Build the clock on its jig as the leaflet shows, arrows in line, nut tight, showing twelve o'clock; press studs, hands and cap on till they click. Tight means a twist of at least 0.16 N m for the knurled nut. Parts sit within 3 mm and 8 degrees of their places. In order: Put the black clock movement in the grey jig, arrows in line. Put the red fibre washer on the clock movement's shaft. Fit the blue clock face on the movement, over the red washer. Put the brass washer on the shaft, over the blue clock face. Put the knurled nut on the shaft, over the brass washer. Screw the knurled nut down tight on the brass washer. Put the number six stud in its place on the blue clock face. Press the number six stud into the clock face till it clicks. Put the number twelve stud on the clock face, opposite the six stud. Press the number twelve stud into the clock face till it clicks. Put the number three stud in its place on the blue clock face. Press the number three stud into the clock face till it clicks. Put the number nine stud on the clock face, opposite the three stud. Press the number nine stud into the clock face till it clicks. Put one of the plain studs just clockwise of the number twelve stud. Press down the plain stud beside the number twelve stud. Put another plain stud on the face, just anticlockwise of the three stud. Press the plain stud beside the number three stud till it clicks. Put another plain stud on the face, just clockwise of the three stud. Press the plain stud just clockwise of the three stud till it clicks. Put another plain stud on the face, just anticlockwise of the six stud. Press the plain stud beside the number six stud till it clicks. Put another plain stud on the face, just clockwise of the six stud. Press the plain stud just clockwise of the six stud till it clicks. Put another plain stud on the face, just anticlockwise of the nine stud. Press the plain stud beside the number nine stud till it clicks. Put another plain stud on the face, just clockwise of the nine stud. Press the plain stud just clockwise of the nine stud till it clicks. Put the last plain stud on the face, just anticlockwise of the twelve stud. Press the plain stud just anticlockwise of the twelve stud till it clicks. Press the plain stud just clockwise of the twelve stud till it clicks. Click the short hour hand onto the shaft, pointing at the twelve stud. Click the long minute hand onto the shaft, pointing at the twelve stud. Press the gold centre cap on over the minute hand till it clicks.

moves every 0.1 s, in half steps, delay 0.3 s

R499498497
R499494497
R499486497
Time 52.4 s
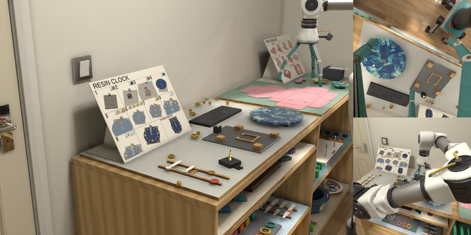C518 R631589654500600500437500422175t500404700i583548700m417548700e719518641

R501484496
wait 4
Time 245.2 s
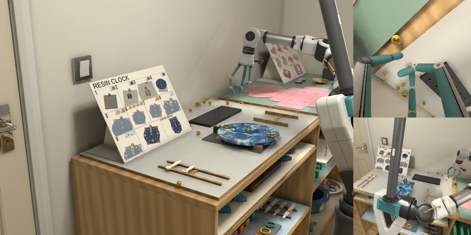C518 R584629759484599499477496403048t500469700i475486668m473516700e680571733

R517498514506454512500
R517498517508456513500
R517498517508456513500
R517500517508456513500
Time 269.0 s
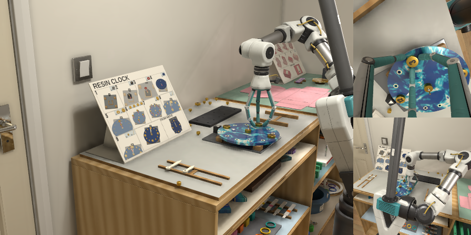C518 R587633649501600500492500400034t500476700i520512699m480512699e649545711

R498486464
R499502463
R499512473
R500516486
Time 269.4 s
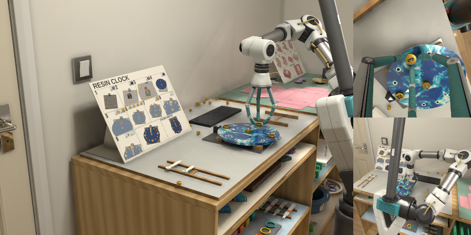C518 R587630647500600500492500400035t500476700i520512699m480512699e649544710

R500518493
R501520496
hold
R499508497
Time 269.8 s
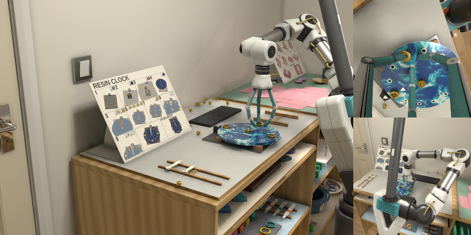C518 R587631643500600501493501400035t500475699i520512699m480512699e646543708

R499494497497500501500
R502472508
R502448528t500501501
R504440537e538512529
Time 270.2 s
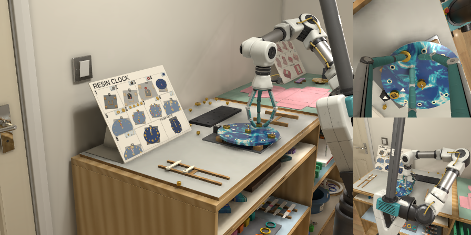C518 R587632643500600502493502400035t500476699i520512699m480512699e645543707

R505458528
R503480514
hold
hold
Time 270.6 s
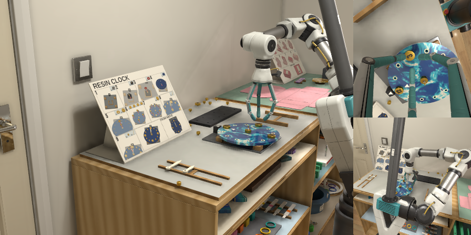C518 R587625647500600500493500400034t500476700i520512699m480512699e649543710

hold
R488500521t500498500i502501500m498501500
R473500547502500501500t500497500i503501500m497501500
R456502581503500502500m498501500
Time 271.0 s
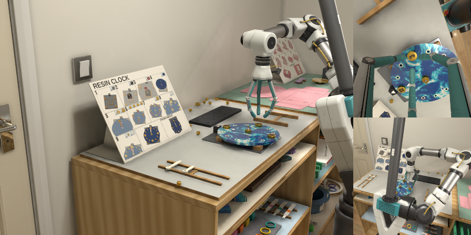C518 R588624649500600500493500400034t500477700i520512699m480512699e651544711

R443504604504500505500
R437504619505500506500
R434504627e511534530
R431504628505500506500e506530523
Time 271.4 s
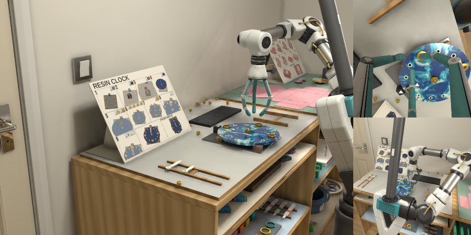C518 R583624657499600501493500400040t500474700i523513700m477513700e651546713

R431504628505500506500e499528519
R431504628505500506500
R430504629505500506500
R430506629505500506500
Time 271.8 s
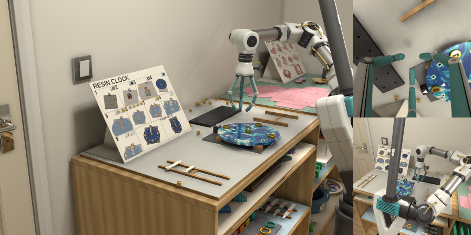C518 R572625678496600502493502400040t500474700i523513700m477513700e653551718

R430504629505500506500
R431504628505502506500
R433504629507502507500
R433504629
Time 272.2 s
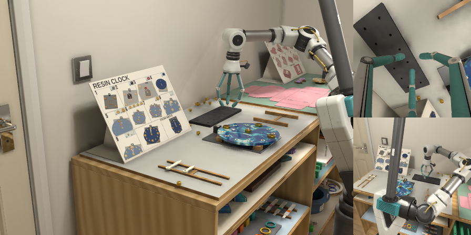C518 R560626699494600504493503400040t500474700i523513700m477513700e651556721

R433504629507500507500e450528495
R431504628
R432504626507500507500
R433506621
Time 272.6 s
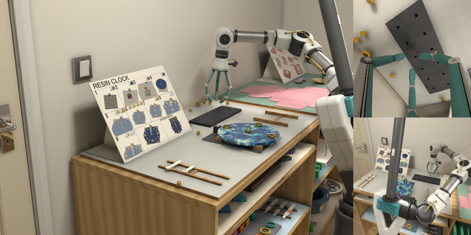C518 R549627721491599506492505400040t500474700i523513700m477513700e646561721

R438512615507500507500
R451528592
R465538565
R481532535
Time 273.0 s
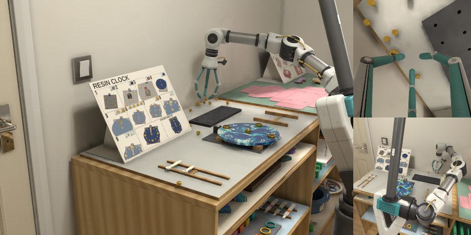C518 R537628742488599508492507401040t500474700i523513700m477513700e635566719

R490518515
hold
hold
hold
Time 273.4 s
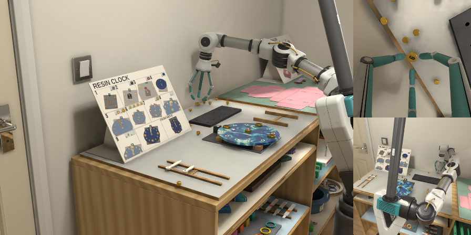C518 R531634753486599509492508401040t500474700i523513700m477513700e626574716

hold
R502512494
R502526494
R502536494
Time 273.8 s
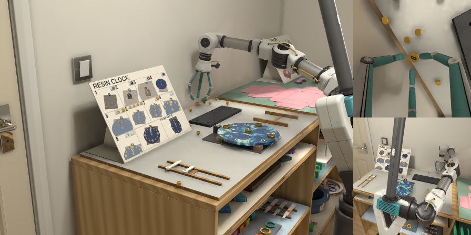C518 R531634754486599510492509401040t500474700i523513700m477513700e626574716

R502534497
R502522497
hold
hold
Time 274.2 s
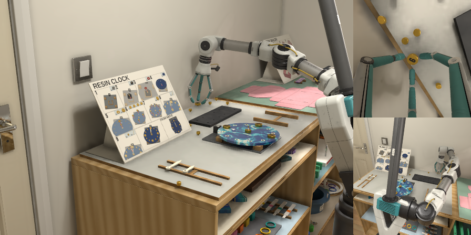C518 R531639753486599510492509401040t500474700i523513700m477513700e626575717

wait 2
Rt500506500i495498500m504497500
hold
Rt500506500i496498500m504497500
Rt500506500i496497500m504498500
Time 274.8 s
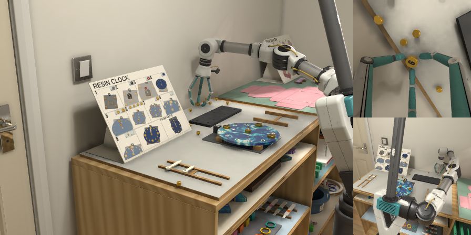C518 R531641753486599510492509401040t500474700i523513700m477513700e627577718

Rt500506500i496497500m505498500
Rt500501500i496497500m501500500
Rt500504498i496497498m505497498
Rt500509496i490495496m510493496
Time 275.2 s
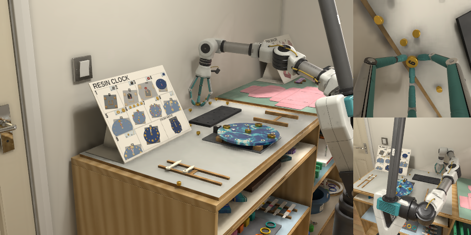C518 R531641753486599510492509401028t500481700i518510700m482510700e627577718

Rt500512496i488494495m513492495
Rt500510497i488493496
R501486496m513491495
R501468496t500510497i488492496
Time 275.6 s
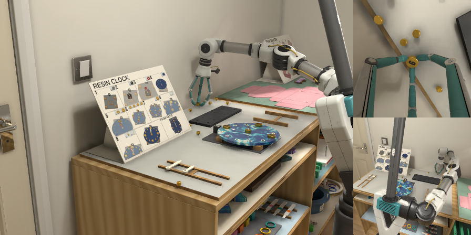C518 R531641753486599510492509401026t500482699i517510699m483510700e627577718

R501442491502496501500m513491495
R504416483503490499500i487493495
R507414473504480498500m514491495
R511432456505468493500t500511497i487492495
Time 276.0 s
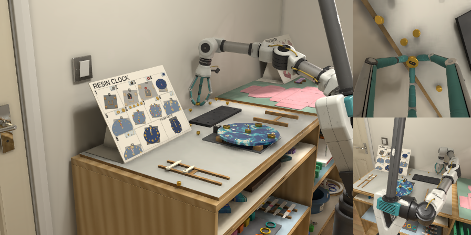C518 R531639753486599510492509401025t500483699i516510699m483510699e627576717

R511458445506458492500
R513478439506454492500
R513486436506452492500
R513492436504450491500
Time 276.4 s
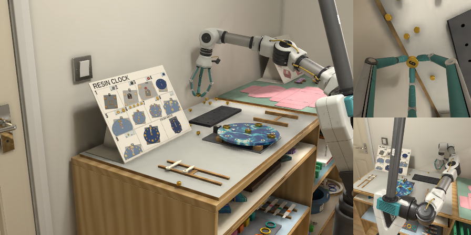C518 R532627750486598510501510401025t500483699i516510699m483510699e627570715

R513494436504450491500
R513496436503450492500e509490501
R513498436503450492500
R513496436503452492500
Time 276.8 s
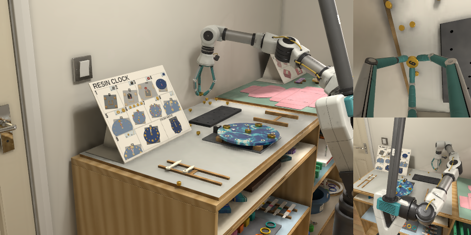C518 R534624740488599510528513405024t500483699i516510699m483510699e630567715

R513498436505452493500
R513498436505452493500
R513498436503450492500
R513496436503450492500
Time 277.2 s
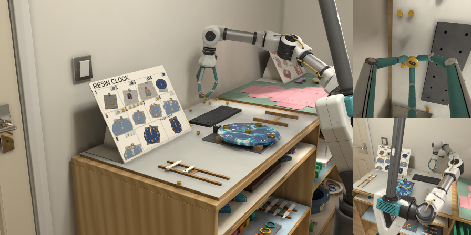C518 R536624730489599509554513417024t500483699i516510699m483510699e632564716

R511498435503450492500
R512498438503450492500
R513496436503450492500
R512498438503450492500
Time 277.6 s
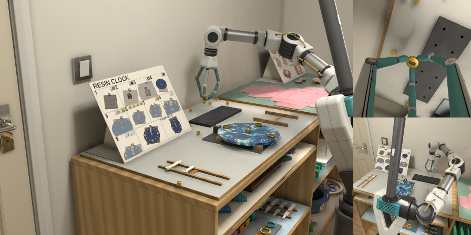C518 R538624720491599508575512435024t500483699i516510699m483510699e633563716

R513498436503450492500
R513498436502452494500
R511496435500452493500
R512496438500452493500
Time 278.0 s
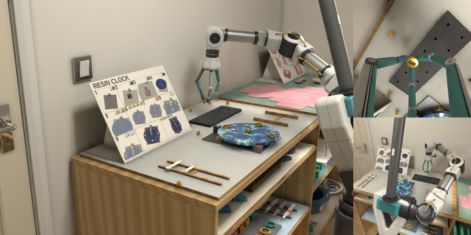C518 R540624711493599508591510459024t500483699i516510699m483510699e633562715

R510498436500450493500i486493495m515490494e490494490
R512498438502450494500e490496493
R513498436502450494500
R513498436502450494500
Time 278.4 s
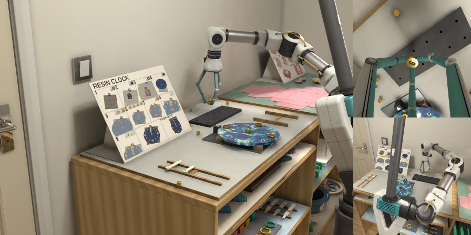C518 R542624701494600507599507485024t500483699i516510699m483510699e632562714

R513498436500450493500
R512498438500450493500
R513498436500452493500
R512498438500452493500
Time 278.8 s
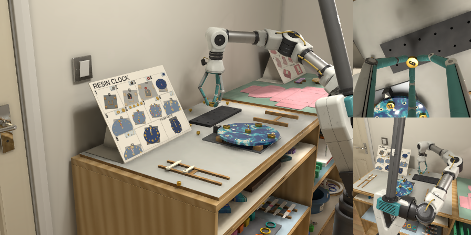C518 R544624691496600507599503514024t500483699i516510699m483510699e631561713

R511498435500450493500
R513498436500450493500
R512498438500450493500
R512498438499450494500
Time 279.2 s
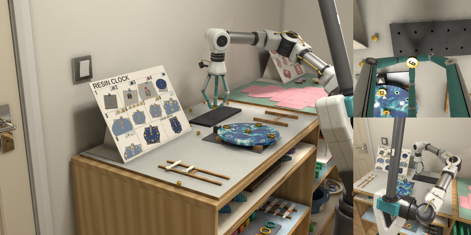C518 R546624681498600506592499540024t500483699i516510699m483510699e629561711

R511498435499450494500
R513498436499452494500e480498484
R513498436499452494500
R513498436497450493500
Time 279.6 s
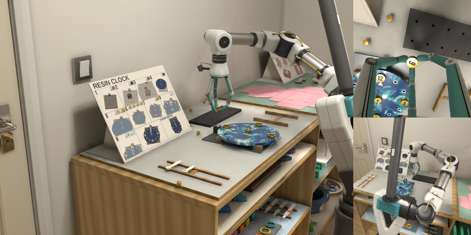C518 R548624671500600506577496564024t500483699i516510699m483510699e625561709

R512498438497450493500
R512498438497450493500
R512498438499450494500
R513498436499450494500t500510497i487491495m515491494
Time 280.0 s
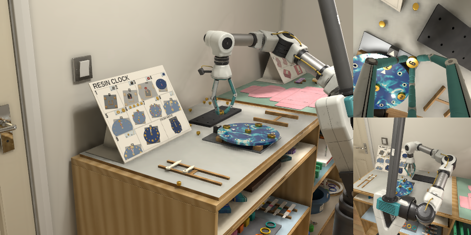C518 R550624661502600506556495583024t500483699i516510699m483510699e622560706

R511498435497450493500
R510498436496452495500
R512498438496452495500
R512498438496452495500
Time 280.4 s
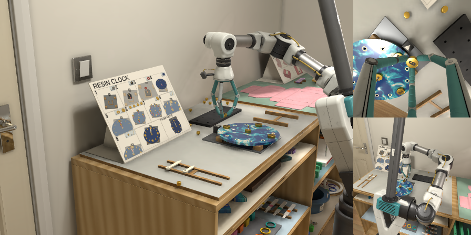C518 R552624651503600505530494595024t500483699i516510699m483510699e618561702

R513498436496450495500
R513498436496450495500
R513498436496450495500e473508472
R513498436496450495500i486493495e474506470
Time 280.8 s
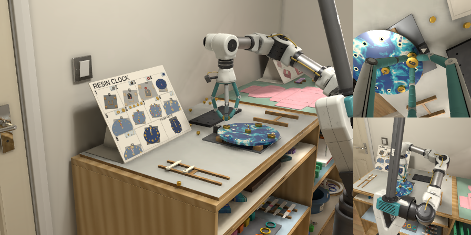C518 R553624641505600505503495600024t500483699i516509699m483510699e614562698

R513498436496450495500e474504467
R512498438495450494500
R512500438495452494500
R512500438495452494500
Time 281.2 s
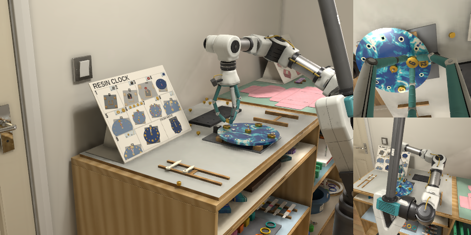C518 R555624631507600504475498597024t500483699i516509699m483510699e609563693

R510500446496460495500
R507500466497474498500
R503500482498488499500
hold
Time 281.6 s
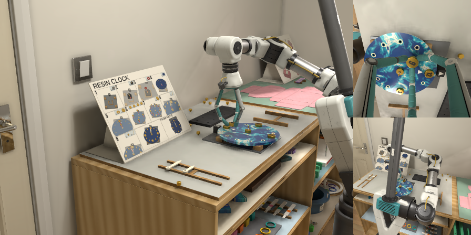C518 R557624621509600503449502586024t500483699i516510699m483510699e605564688

hold
hold
R505502479498484499500
R507510461497470498500
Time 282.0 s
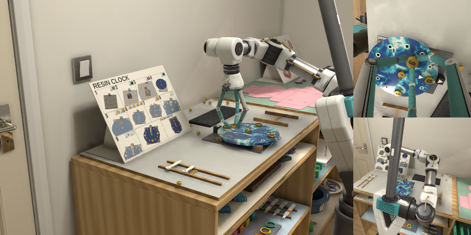C518 R558625617510599503440503580024t500483699i516510699m483510699e603565685

R509524452497464498500
R508536457498468496500
R505530472
R503518485498490499500
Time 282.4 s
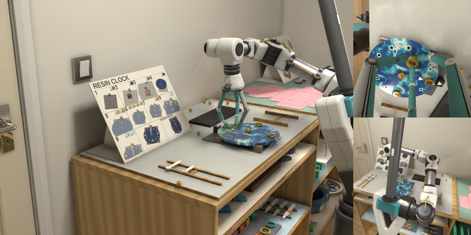C518 R559625615510599503434504575024t500483699i516510699m483510699e602566684

hold
hold
hold
hold
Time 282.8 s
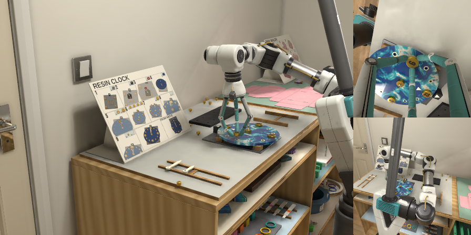C518 R559630610511599503425506566024t500483699i516510699m483510699e599569681

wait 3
R501500498
hold
hold
R501502498
R504508498
R504510498500498500500
R502512497
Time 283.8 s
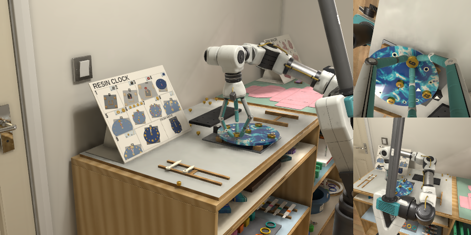C518 R560630610511599503424506565024t500483699i516510699m483510699e599570682

R501510498
R499510497
hold
R501504498
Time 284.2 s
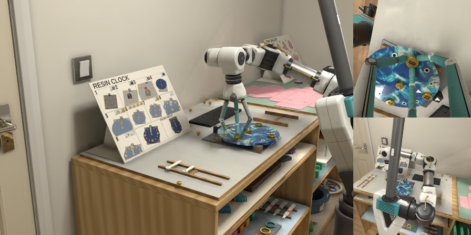C518 R560632610511599503424506565024t500483699i516510699m483510699e599570682

hold
hold
Rt500505499i493496498m507495498
Rt500499500i499500500m500500501
Ri501500500m499500500
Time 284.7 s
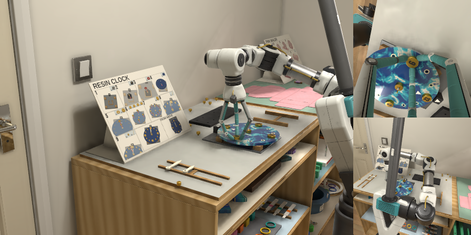C518 R560633610511599503424506565024t500483699i516509699m483510699e599571682

Rt500499500i502501500m499501500
Rt500499500i502501500m499501499
Rt500498500i503502501m498501500
Rt500498500i503502501
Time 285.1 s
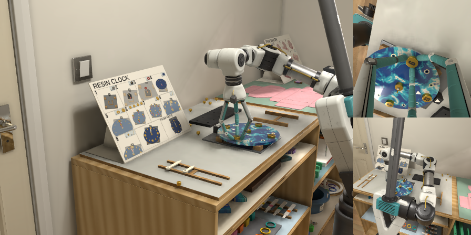C518 R560633610511599503424506565027t500481699i517510699m482511700e599571682

Ri503502501m500500499
Ri503502501m501500500
Ri504503501
hold
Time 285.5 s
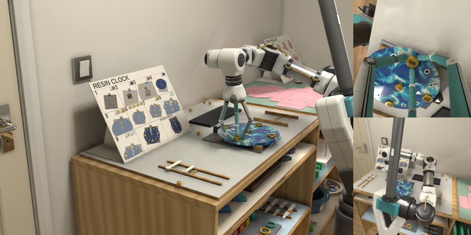C518 R560633610511599503424506565031t500479699i518510698m480512699e599571682

R499498497
R499490497
R498478499
R495472504499500504500
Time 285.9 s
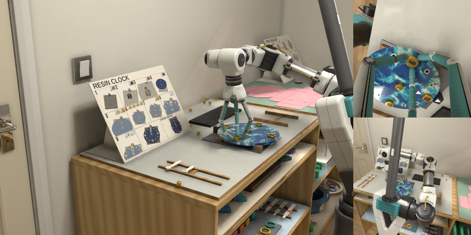C518 R560633610511599503424506565031t500478700i519511698m481512699e599571682

R489478512498500511500t500498500i499499500m499500500
R485490519496500517500
R482500519496500517500
R485508514497500515500
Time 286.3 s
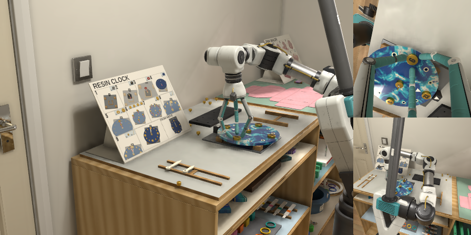C518 R559630610510599503424506564034t500478700i522513699m481512699e599570682

R493514507
R496518502
R500518500
R498520499
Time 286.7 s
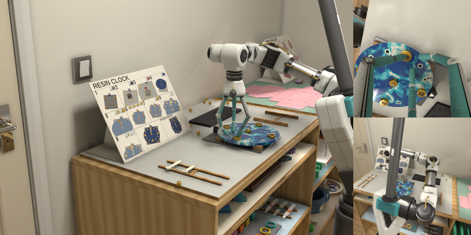C518 R556631613501600500424501564035t500476700i521512699m480512699e602570687

R497520501t500499501
R497510501
R497496501e503492499
R507474493t500498502
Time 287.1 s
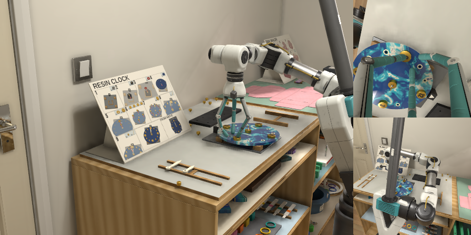C518 R556632613500600499423501564034t500477698i521512699m480512699e602571688

R525450478
R533442469
R527456475t500501499
hold
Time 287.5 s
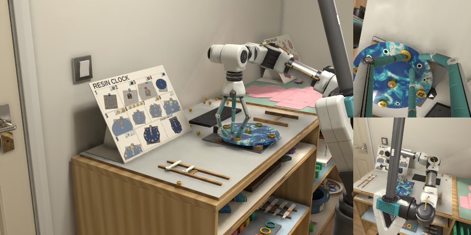C518 R556630613501600500424501565035t500475700i521512699m480512699e602570688

hold
hold
hold
hold
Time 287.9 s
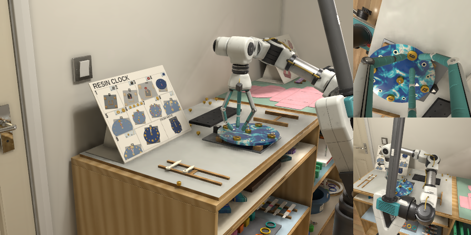C518 R560624610500600500424500564035t500476699i521512699m480512699e603565686

R485502511t500502500i498499500m502499500
R468504529t500504500i496498500m504498500
R444508553t500504500i496498500
R429512570t500507498i491495497m509495497
R419512582t500501500i499499500m501500500
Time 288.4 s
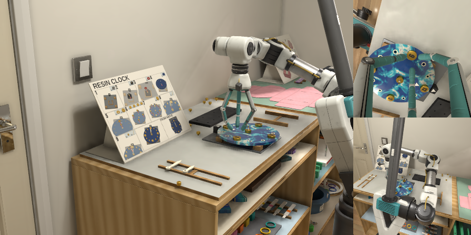C518 R559624611500600500423500564032t500477699i520511699m481511699e603565686

R414514586t500506499i493496498m508495498
R411514589t500498502i503502502m496502502e498520511
R411514587t500498501
R416516583
